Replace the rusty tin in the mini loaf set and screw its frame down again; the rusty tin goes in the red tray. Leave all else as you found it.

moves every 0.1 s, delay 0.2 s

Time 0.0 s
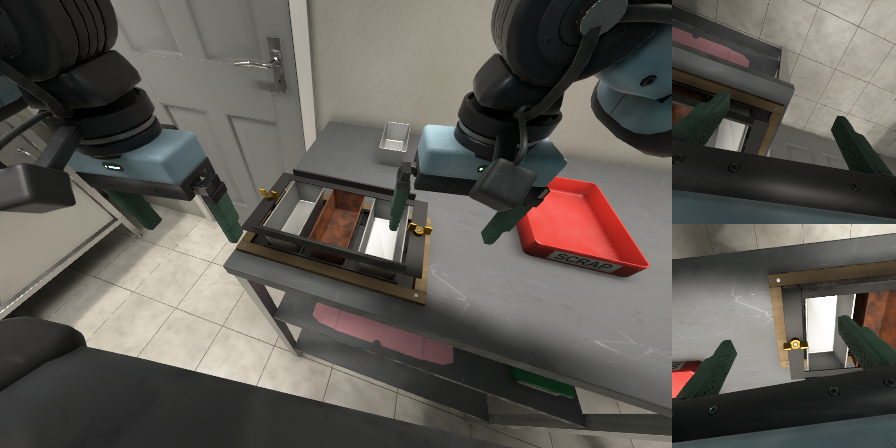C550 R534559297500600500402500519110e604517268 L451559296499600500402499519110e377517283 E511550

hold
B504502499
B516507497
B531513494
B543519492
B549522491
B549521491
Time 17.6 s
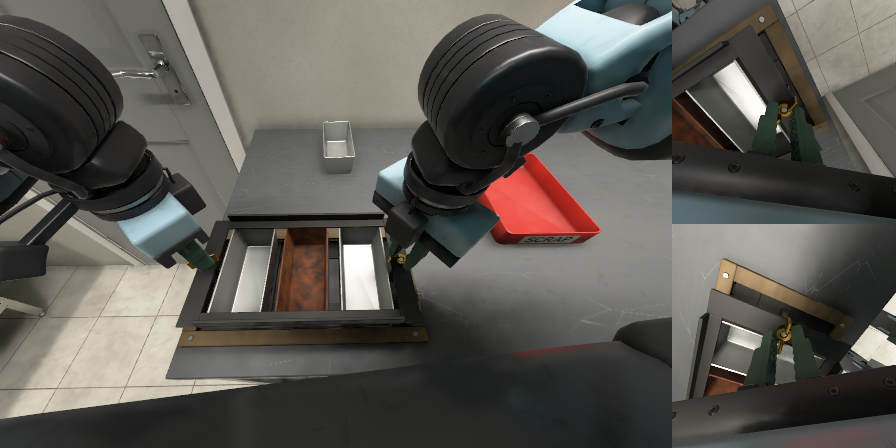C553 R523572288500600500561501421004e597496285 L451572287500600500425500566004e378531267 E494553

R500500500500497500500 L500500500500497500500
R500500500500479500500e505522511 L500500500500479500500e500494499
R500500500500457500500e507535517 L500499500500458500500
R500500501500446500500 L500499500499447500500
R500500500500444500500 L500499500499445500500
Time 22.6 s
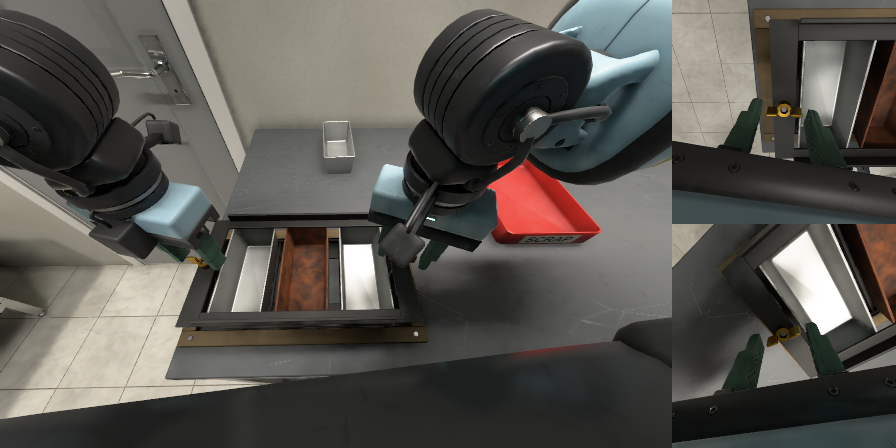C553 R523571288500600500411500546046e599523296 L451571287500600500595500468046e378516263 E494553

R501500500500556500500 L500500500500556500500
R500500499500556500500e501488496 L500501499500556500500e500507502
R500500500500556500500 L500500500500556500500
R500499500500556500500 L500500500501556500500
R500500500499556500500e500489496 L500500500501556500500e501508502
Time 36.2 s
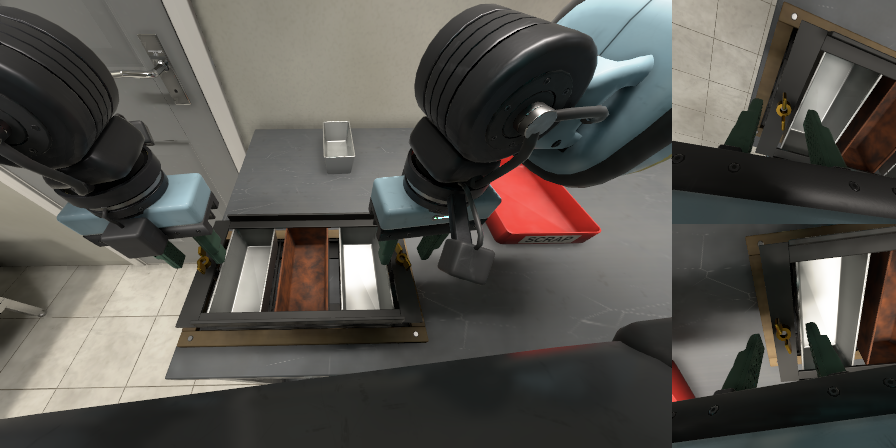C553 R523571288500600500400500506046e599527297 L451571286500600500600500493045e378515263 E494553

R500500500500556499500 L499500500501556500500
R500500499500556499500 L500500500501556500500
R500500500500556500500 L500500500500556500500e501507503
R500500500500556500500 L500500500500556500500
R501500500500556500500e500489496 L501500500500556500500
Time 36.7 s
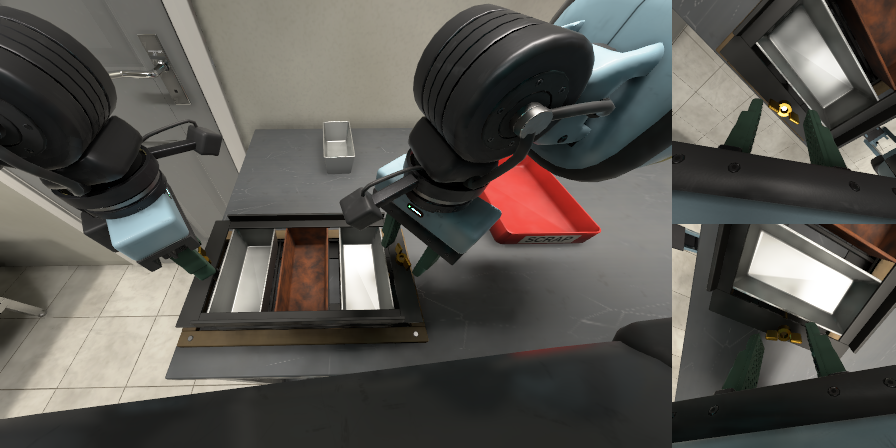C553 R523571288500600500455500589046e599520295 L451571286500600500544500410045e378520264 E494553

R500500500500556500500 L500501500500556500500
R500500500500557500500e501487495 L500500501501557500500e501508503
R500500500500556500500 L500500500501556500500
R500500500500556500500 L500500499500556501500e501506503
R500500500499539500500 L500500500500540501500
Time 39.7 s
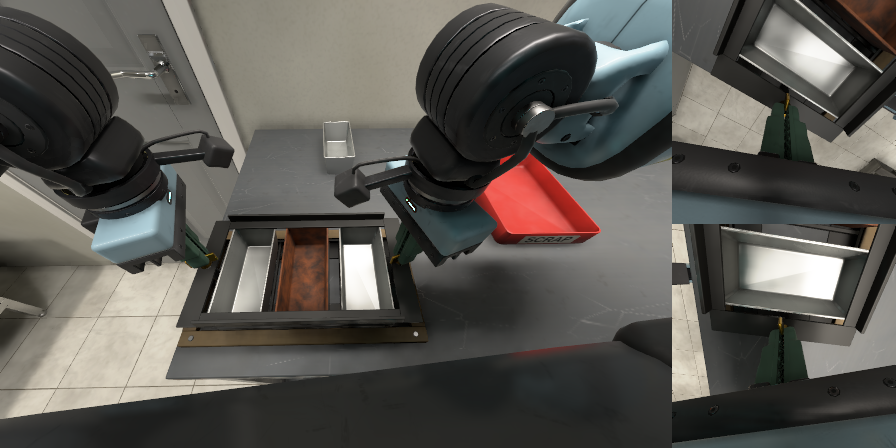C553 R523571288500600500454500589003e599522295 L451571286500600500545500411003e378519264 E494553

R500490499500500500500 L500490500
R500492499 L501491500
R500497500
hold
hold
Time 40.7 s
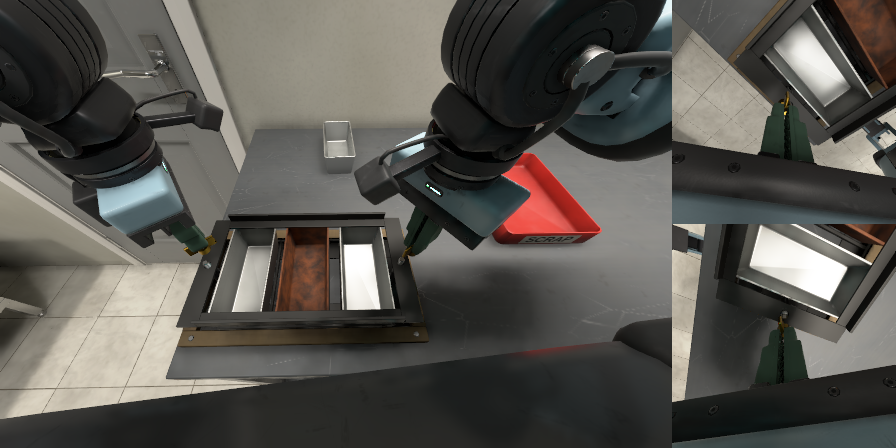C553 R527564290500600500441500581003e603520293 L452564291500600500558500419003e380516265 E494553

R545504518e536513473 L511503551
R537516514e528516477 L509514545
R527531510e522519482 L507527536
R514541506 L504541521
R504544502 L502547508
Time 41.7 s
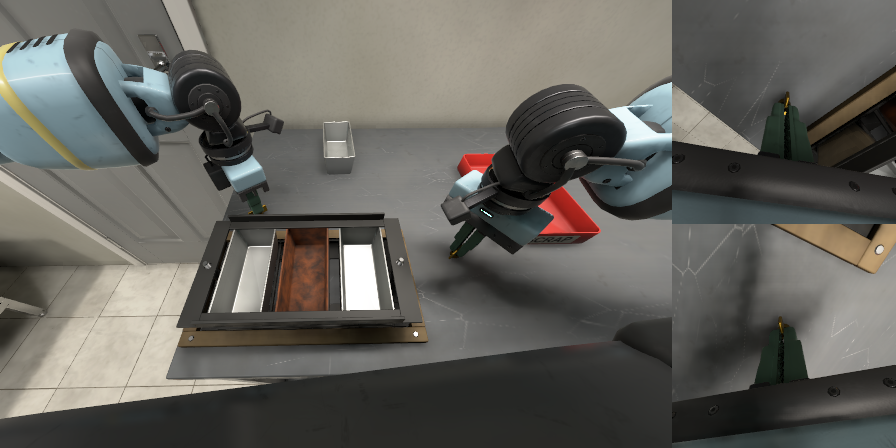C553 R553587300500600500441500581003e626537277 L459587322500600500558500419003e395528280 E494553

hold
R500502500500500500527 L500503499499500500527
R500499500 L500499500
R500486501 L500485500
R500472501 L501468499
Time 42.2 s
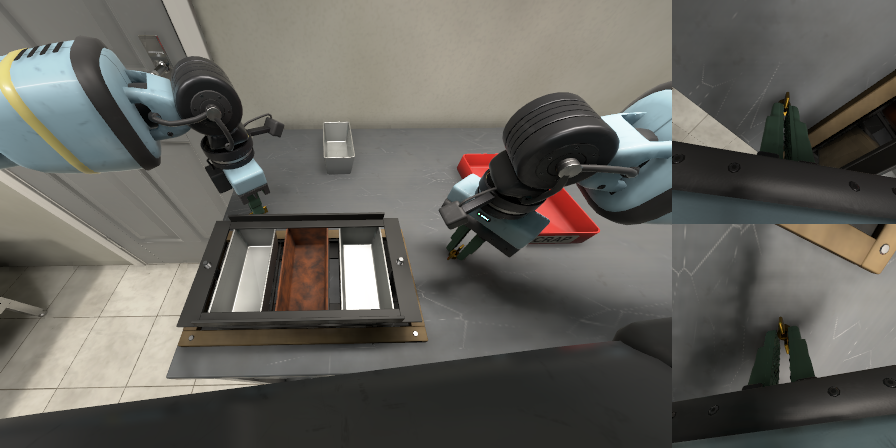C553 R553588300500600500441500581018e626537277 L459587322500600500558500419011e395528280 E494553

R500463500e498481500 L505457497500503500500e504477497
R500460500 L510456495500507500500e508475498
R500466500 L518467491500512500500
R500475500 L526482487500516500500
R500486500 L530494485500518500500
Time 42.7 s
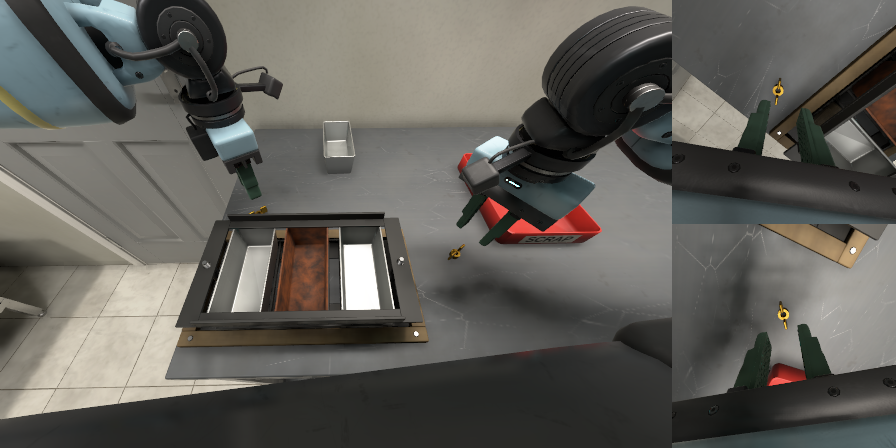C553 R553571300500600501441499581030e626530277 L462569321500600500552500415030e397519279 E494553

L531498485500519500500
L530500485500518500500
L529501485500518500500
L528506485500518500500
L526512487500517500500
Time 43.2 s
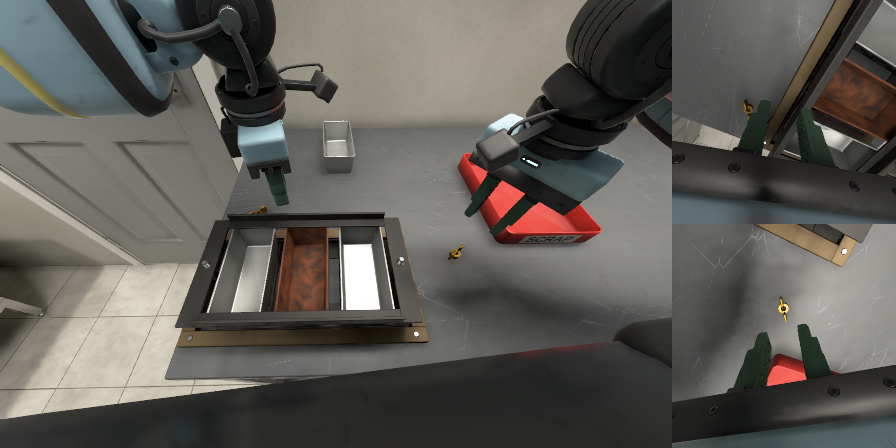C553 R553566300500600500441500581030e625527277 L477566312500600500521500402030e406517283 E494553

L517519492500511500500
L507523497
R499500500 L501516499
hold
hold
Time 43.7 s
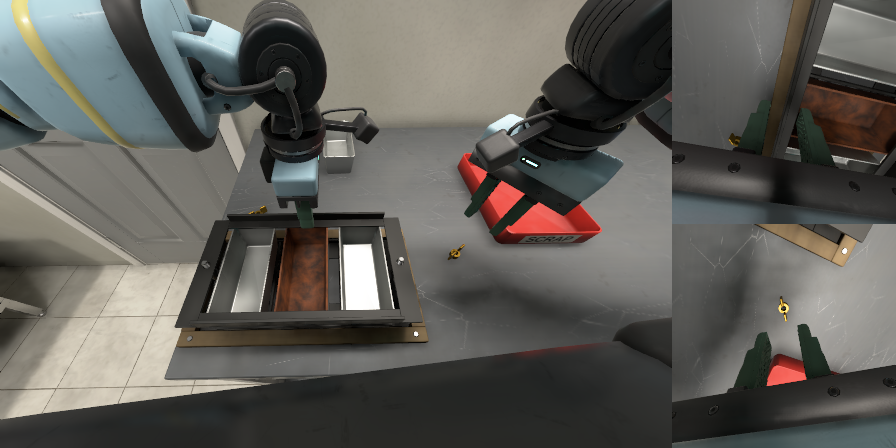C553 R553566300500600500441500581030e625527277 L486574308500600500501500400030e413521287 E494553

L500500500
R500500500500500500540 L500500500500500500470
R500500500500500500540
R500500500500500500540
R500500500500500500527
hold
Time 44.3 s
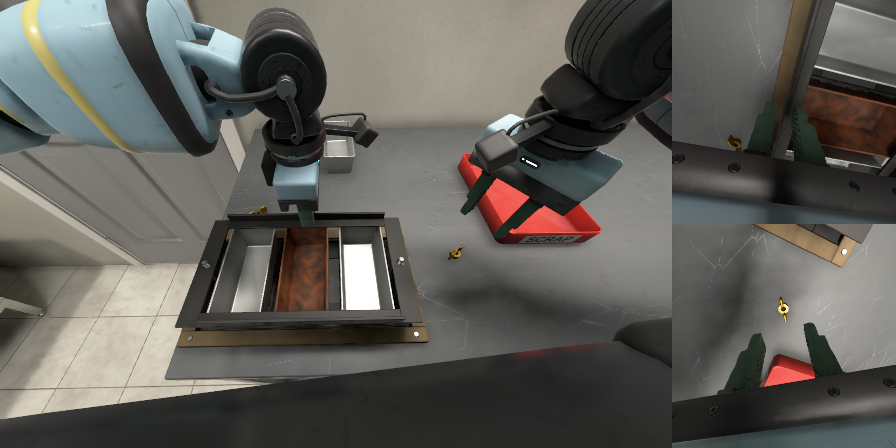C553 R553566300500600500441500581050e625527277 L486574308500600500502500400012e413521287 E494553

hold
R498500500500499500500 L500498500
R488501498500495500500 L500489500
R476501495500490500500 L497478500e499486496
R465501493500486500500 L485475500e488486492
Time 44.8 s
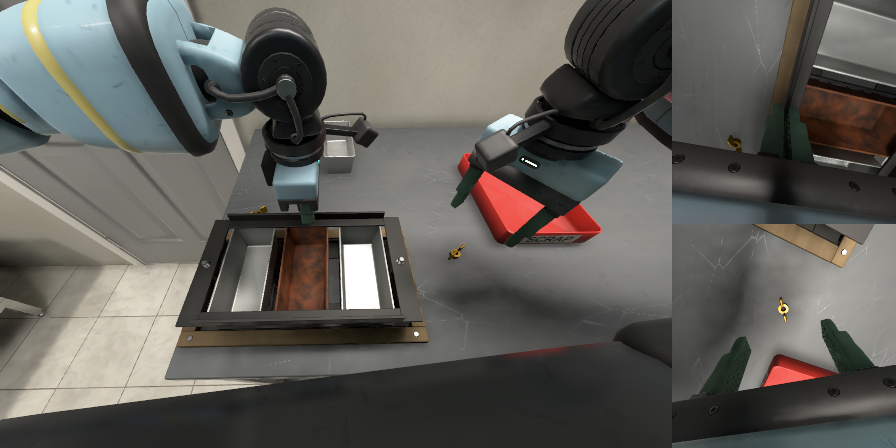C553 R552566300500600500440500580077e623527279 L486574308500600500502500400004e413521287 E494553

R460501492500483500500 L471479500e476493489
R457502492500482500500 L457487500e465499485
R456501491500482500500 L449495499e458502480
R457501491499483500500 L446499498e457505477
R458501492499482501500 L445499498e458506474
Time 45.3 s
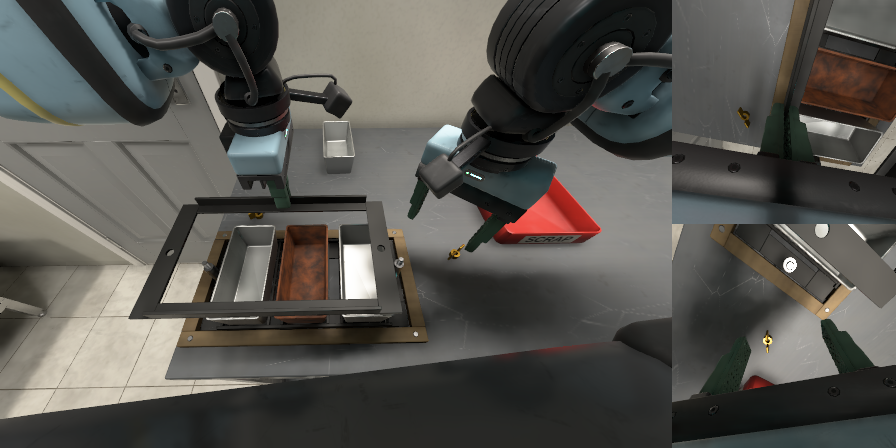C553 R534567296500600500422500562077e610525290 L475565308500600501501501400004e403517282 E494553

R458502492500482501500 L445499499
R457502491500482500500 L445500499
R457501492500482500500e455497513 L445499499
R458501492500482501500e456497509 L445499499
R459502492501483501500e459499507 L446499499
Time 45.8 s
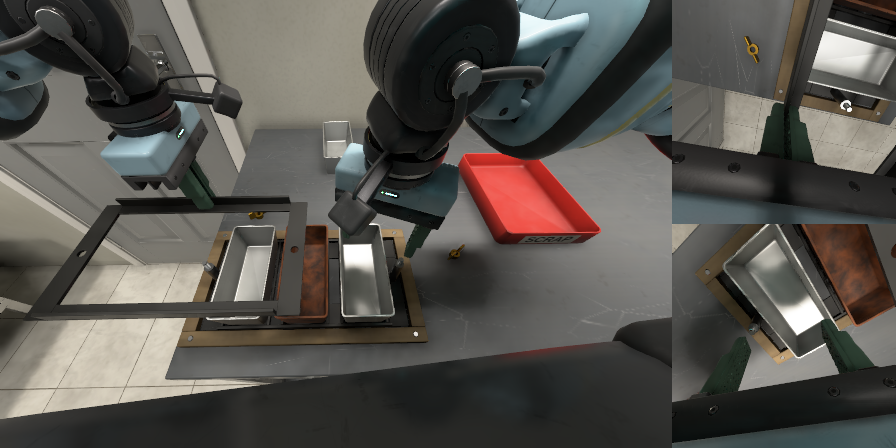C553 R509567291501600500405501530077e582523302 L443565307500600501501501400004e377522264 E494553

R461502492500484501500e458499504 L449499499
R468501494500487500500 L459499500
R478500496500491500500 L471499500
R488500498500495501500 L484498500
R495500499500497501500 L493499499
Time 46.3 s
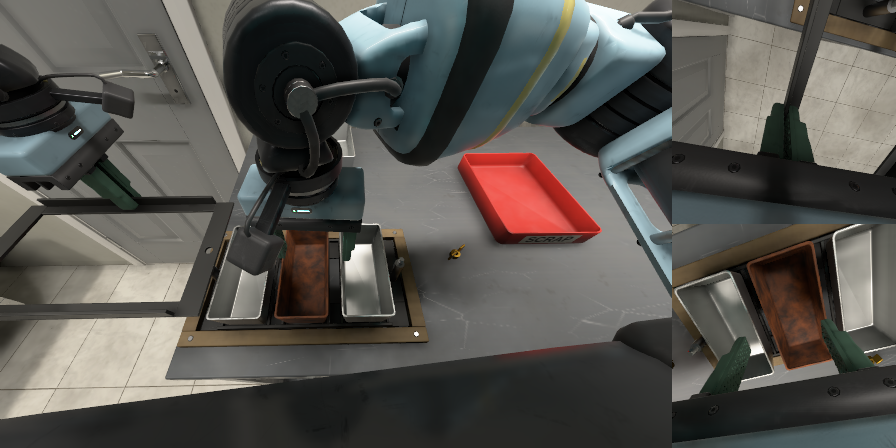C553 R490568288501600500400501504077e565522304 L419565307500600501501501400004e367526252 E494553

L498499500
hold
L500499500
L500499499498500500500
hold
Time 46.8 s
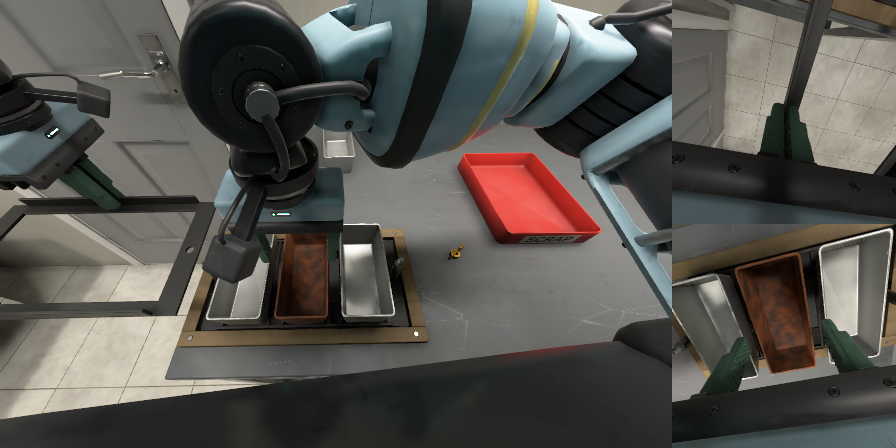C553 R487568287500600500400500498077e561522304 L414565307500600501502501400004e366527249 E494553

hold
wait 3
L501499499
hold
hold
hold
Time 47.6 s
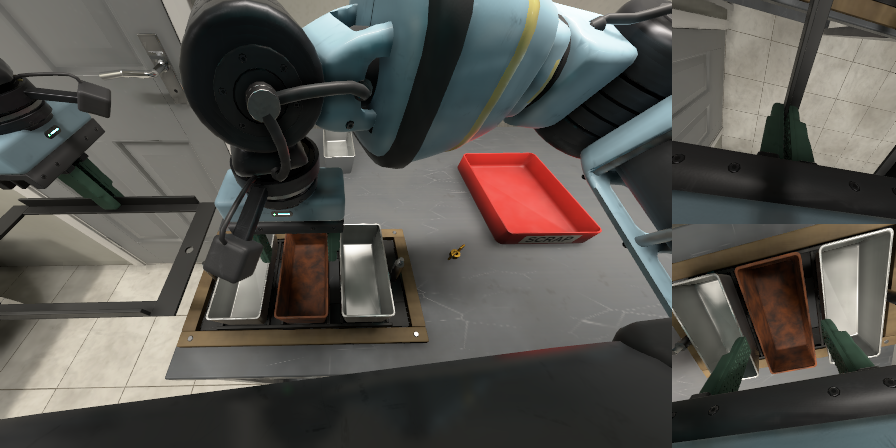C553 R487568287500600500400500498077e562522304 L414565307500600500502500400004e366526250 E494553

R501511500
R502521501
R502522501
R501517501
R500514500
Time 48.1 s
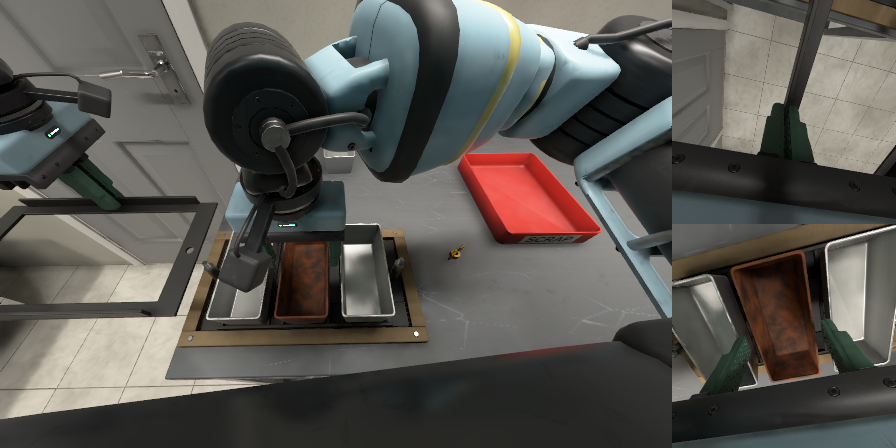C553 R487575288500600500400500498077e562526305 L414564307500600500501500400004e366526250 E494553

R500512499
R500507500
R500502500
hold
hold
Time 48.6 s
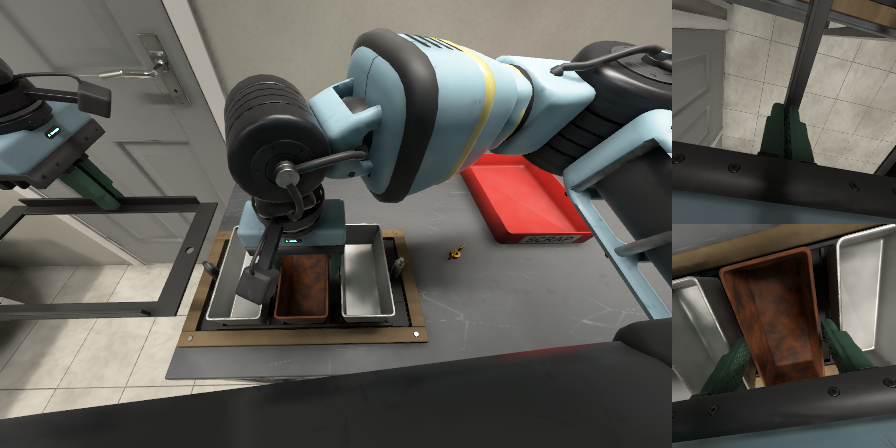C553 R487580288500600500400500498077e562529305 L414564307500600500502500400004e366526250 E494553

hold
R500500500500500500495
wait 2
R500500500500500500495
hold
R500500500500500500495
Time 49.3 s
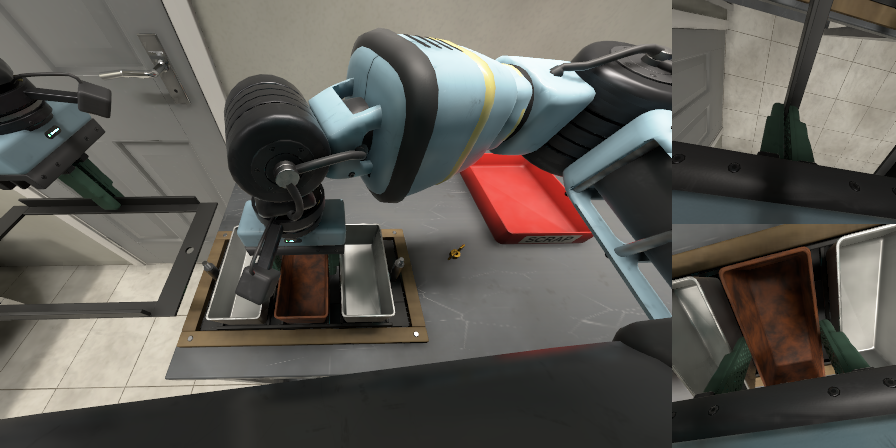C553 R487580288500600500400500498070e562529305 L414564307500600500502500400004e366526250 E494553

R500497500
R500485500
R501470501
R506459503
R514456506
R528468512e528484495
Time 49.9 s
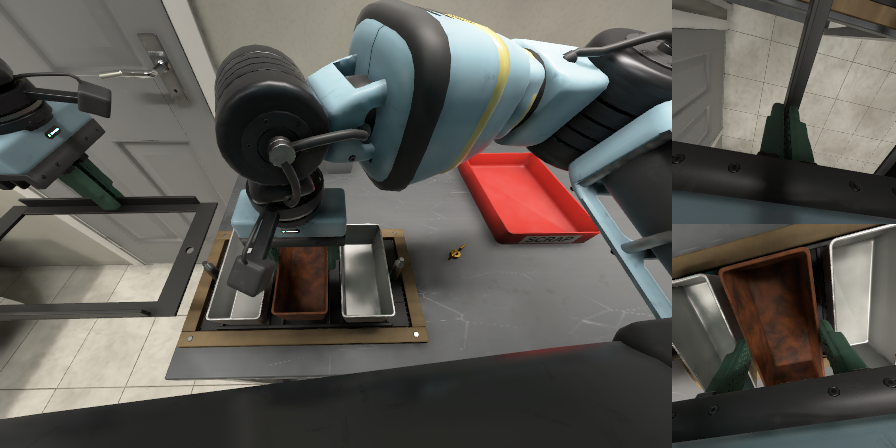C553 R487573288500600500400500498069e562526305 L414564307500600500502500400004e366526250 E494553

R541484517e542494495
R548495520
R548499520
R548500520
R548499520e545505485
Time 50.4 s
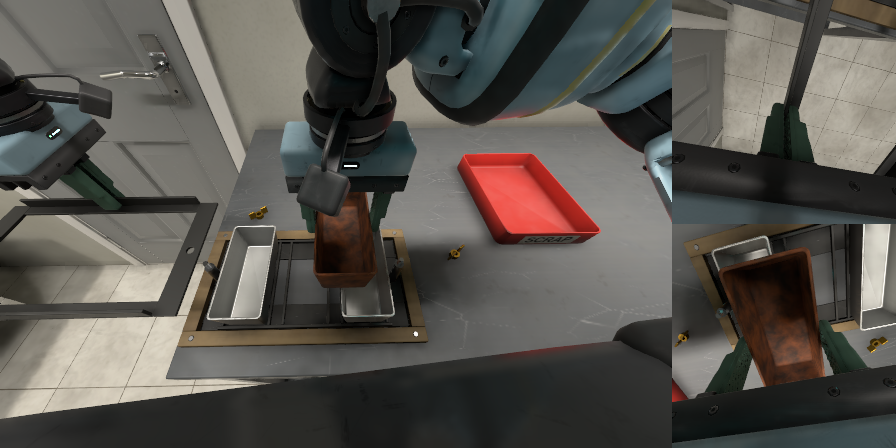C553 R507560296499600500400499498069e584522301 L414565307500600500501500400004e366527250 E494553

R548500521e546495479
R548500521e542497478
R548499521e539503478
R549500521
R548500521
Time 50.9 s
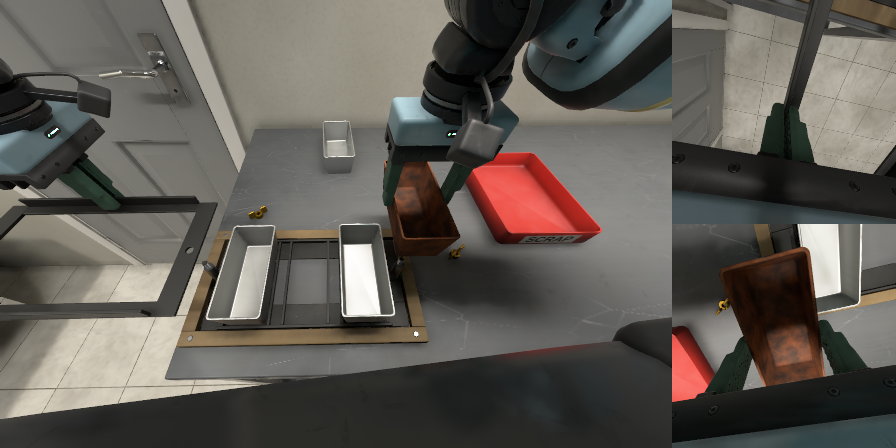C553 R530560306500600499400500498069e604523293 L414564307500600500502500400004e366526250 E494553

R548500520
R548500520
R548500520
R548499521501500499500e520505480
R549500521e517502481
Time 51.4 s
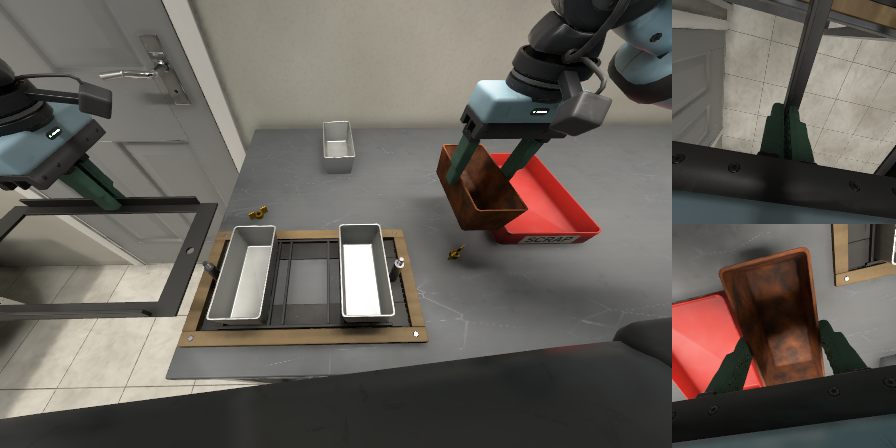C553 R559560318499600499400499498069e623529279 L414565307500600500501500400004e366527250 E494553

R548500521
R547500520
R547503520 L500499500
R543507518
R527515511
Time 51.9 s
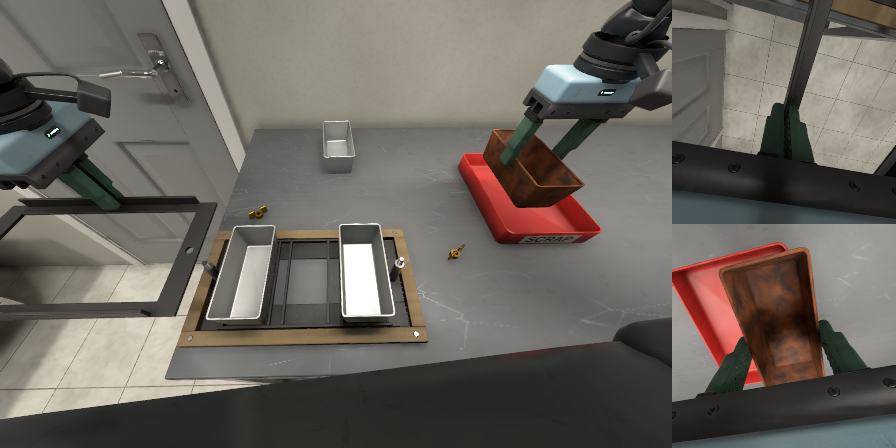C553 R585560329500600500400500498069e630531271 L414564307500600500502500400004e366526250 E494553

R510521505
R502515501
hold
hold
hold
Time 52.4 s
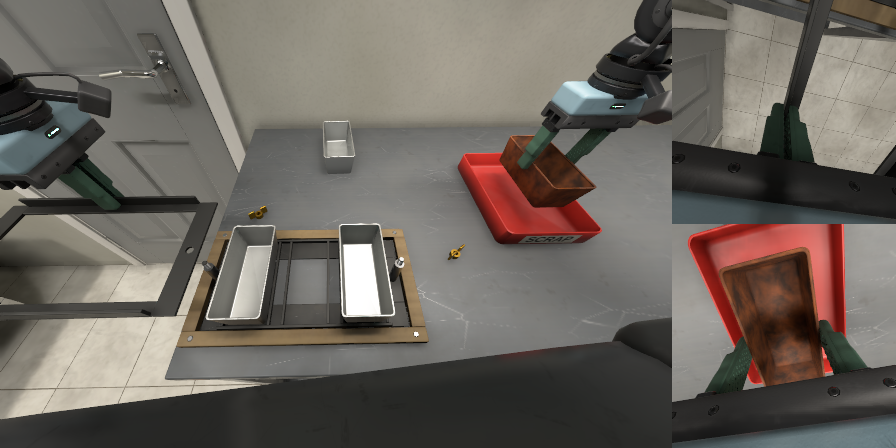C553 R595567333500600500400500498069e632534269 L414564307500600500502500400004e366526250 E494553

R500511500
R500522500
R500525500
R500520500
R500517499e503501496
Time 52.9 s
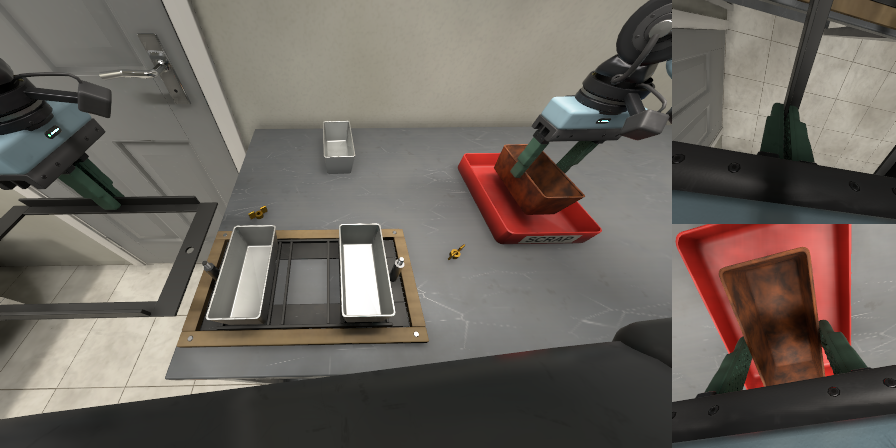C553 R595574333500600500400500498069e633536268 L414564307500600500501500400004e366526250 E494553

R500515500
R500508500
hold
hold
R500504500500500500523
hold
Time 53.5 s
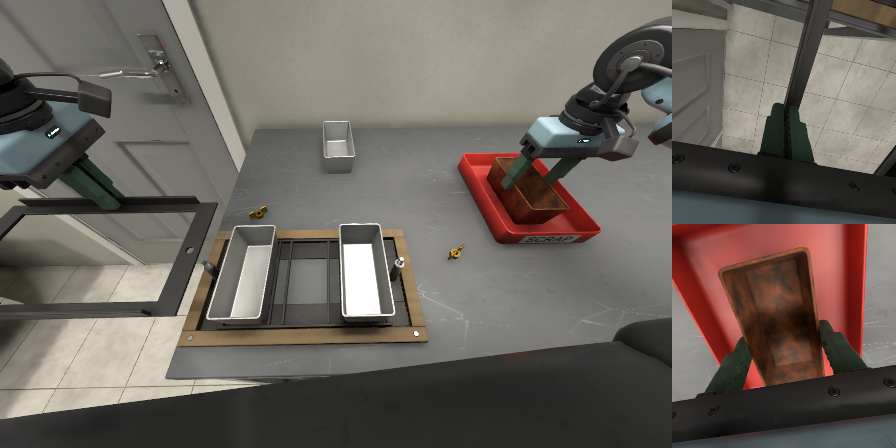C553 R595580333500600500400500498069e633537268 L414564307500600500502500400004e366526250 E494553

hold
R500499500
R500491500
R500478500
R491470503
